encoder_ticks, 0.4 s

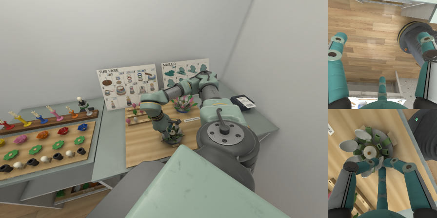R joints 70 66 -84 138 -144 131 124, 274 -335 96, -21 -22 -95, 12 96 -25, 11, tips 0 -17 146, 10 6 146, -11 6 145. L joints 115 43 -100 74 -120 127 -105, 554 333 340, 0 0 -100, 0 -100 0, 142, tips 0 82 147, 71 -41 147, -71 -41 147. Torso joints 374. Base. Head -51 45. Camera 77 -64 611, 45 -55 -70, -77 -63 0
2846,2797,1092,3623,405,3536,3460,11,0,-17,146,10,6,146,-11,6,145,3355,2542,911,2889,682,3498,856,142,0,82,147,71,-41,147,-71,-41,147,374,0,0,2048,1470,2554

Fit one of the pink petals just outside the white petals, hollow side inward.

2923,2816,1105,3613,450,3552,3334,17,0,-17,146,15,8,147,-14,8,147,3355,2542,911,2889,682,3498,856,142,0,82,147,71,-41,147,-71,-41,147,374,0,0,2048,1470,2554
